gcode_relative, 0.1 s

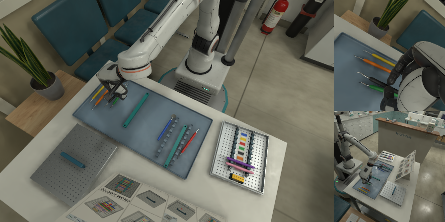R 573 -218 46, 1 1 -100, -18 -98 -1, 0, tips 24 53 155, 26 78 156, 9 61 93, -14 59 82, -30 58 74. Base. Camera 853 141 682, -43 -18 -88, -45 89 4

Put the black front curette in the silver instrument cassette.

G91 G1 X-0.8 Y26.6 Z2.8 A0.7 B-0.3 C-3.5 S0.0
M100 (middle) 0.0 1.0 -1.0
M100 (ring) -0.4 0.9 -0.9
M100 (little) -0.3 0.6 -1.0
